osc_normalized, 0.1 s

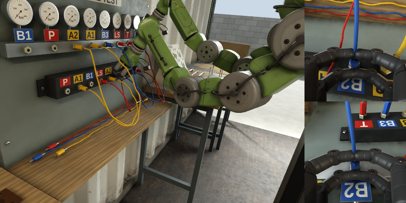R 692 -252 350, 52 0 -85, 0 100 0, 0, tips 19 -6 128, 18 6 129, -18 5 132, -18 -4 132. L 674 -54 211, 52 -10 -85, 1 99 -11, 0, tips 18 6 129, 18 -8 129, -18 -5 132, -18 5 132. Base. Camera 176 708 452, 37 -86 -36, -90 -43 10

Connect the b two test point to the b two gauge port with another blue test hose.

[-0.014, 0.000, 0.009, 0.000, 0.000, 0.000, 1.00, 0.000, -0.082, 0.032, 0.000, 0.106, 0.054, 0.000, 0.116, 0.063, 0.000, -0.122, 0.062, -0.021, -0.008, 0.003, 0.000, 0.003, 0.000, 1.00, 0.000, 0.085, 0.038, 0.000, -0.103, 0.054, 0.000, -0.119, 0.062, 0.000, 0.122, 0.062, 0.004, 0.000, 0.001]
